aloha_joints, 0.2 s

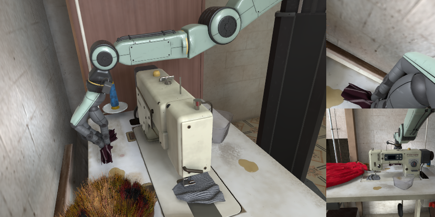R joints 45 54 34 -3 -69 9, 609 -518 66, -18 24 -95, 57 -76 -30, 0, tips 19 43 150, 27 59 150, 5 59 149, -16 58 146. Torso joints 623. Camera 1022 -60 449, -78 -44 -44, -47 88 -5
[0.792, 0.942, 0.598, -0.049, -1.206, 0.150, 0.00, 0.019, 0.043, 0.150, 0.027, 0.059, 0.150, 0.005, 0.059, 0.149, -0.016, 0.058, 0.146, 0.623]

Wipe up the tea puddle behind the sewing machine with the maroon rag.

[0.754, 0.958, 0.546, -0.095, -1.199, 0.179, 0.00, 0.021, 0.061, 0.144, 0.026, 0.050, 0.146, 0.005, 0.057, 0.148, -0.016, 0.058, 0.146, 0.623]
